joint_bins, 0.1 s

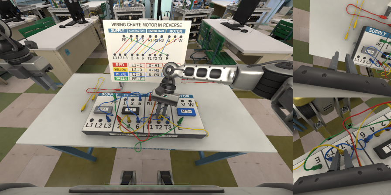R joints 78 29 -96 92 -66 84 79, 338 -61 94, -54 19 -82, 33 94 0, 12. L joints 65 72 -52 101 -94 106 -155, 410 399 215, -1 0 -100, 0 -100 0, 21. Torso joints 427. Base. Head 0 50. Camera 117 0 496, 64 0 -77, 0 -100 0

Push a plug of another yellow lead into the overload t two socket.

128 128 128 129 127 126 129 15 128 128 128 128 128 128 128 50 128 128 128 128 128 128
